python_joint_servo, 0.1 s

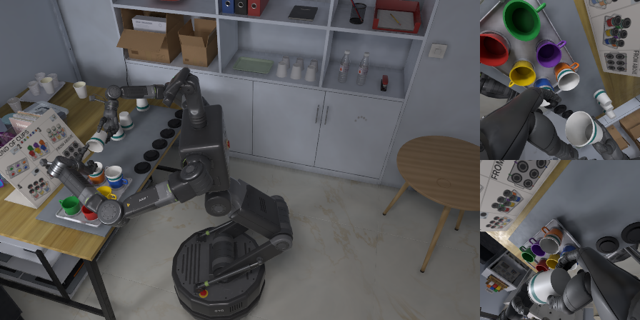R joints 65 62 -48 93 116 -75 123, 512 -224 991, 17 98 -7, 0 -7 -100, 49, tips 15 13 125, 24 77 125, 6 77 125, -10 40 64, -22 39 59. L joints 75 13 -56 66 105 -81 118, 534 -93 980, -29 -96 -2, -2 -1 100, 93, tips 15 7 124, 23 -100 125, 6 -101 125, -10 -40 66, -21 -39 60. Torso joints 238. Base. Camera -85 1235 2094, -3 -75 -66, -100 5 -1
right.servo_j([1.127, 1.088, -0.846, 1.628, 2.033, -1.311, 2.151])
right.gripper.move(0.049)
right.move_thumb(0.015, 0.013, 0.125)
right.move_index(0.024, 0.077, 0.125)
right.move_middle(0.006, 0.077, 0.125)
right.move_ring(-0.010, 0.040, 0.064)
right.move_little(-0.022, 0.039, 0.059)
left.servo_j([1.314, 0.234, -0.986, 1.152, 1.839, -1.406, 2.062])
left.gripper.move(0.093)
left.move_thumb(0.015, 0.007, 0.124)
left.move_index(0.023, -0.100, 0.125)
left.move_middle(0.006, -0.101, 0.125)
left.move_ring(-0.010, -0.040, 0.066)
left.move_little(-0.021, -0.039, 0.060)
torso.move(0.238)
base.move(0.000, 0.000, 0.000)

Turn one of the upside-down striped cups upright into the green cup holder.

right.servo_j([1.125, 1.088, -0.846, 1.628, 2.033, -1.310, 2.150])
right.gripper.move(0.046)
right.move_thumb(0.015, 0.015, 0.125)
right.move_index(0.023, 0.075, 0.125)
right.move_middle(0.006, 0.076, 0.125)
right.move_little(-0.021, 0.039, 0.059)
left.servo_j([1.254, 0.254, -0.968, 1.257, 1.809, -1.278, 2.164])
